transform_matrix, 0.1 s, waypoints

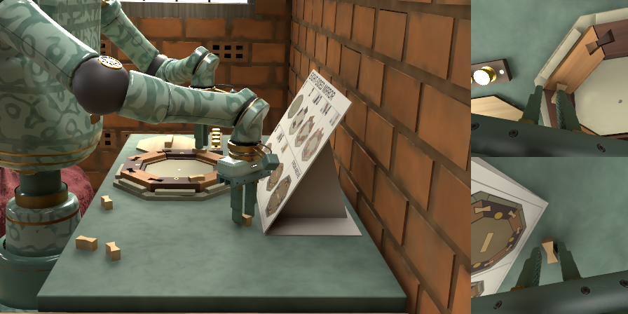R 523 -203 843, 0 0 -100, -60 -80 0, 27. L 374 178 878, 0 0 -100, -25 -97 0, 23. Base. Camera 611 -1245 1284, -10 95 -29, 99 11 2
right matrix: 0.799 -0.602 -0.001 0.523 -0.602 -0.799 0.002 -0.203 -0.002 -0.001 -1.000 0.843; gripper: 0.027
left matrix: 0.968 -0.251 -0.003 0.374 -0.251 -0.968 -0.001 0.178 -0.002 0.002 -1.000 0.878; gripper: 0.023
base: 0.000 0.000 0.000

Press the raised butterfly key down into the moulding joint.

right matrix: 0.801 -0.598 0.001 0.523 -0.598 -0.801 0.003 -0.203 -0.001 -0.003 -1.000 0.843
left matrix: 0.968 -0.251 0.001 0.374 -0.251 -0.968 -0.004 0.178 0.002 0.004 -1.000 0.877
base: 0.000 0.000 -0.001
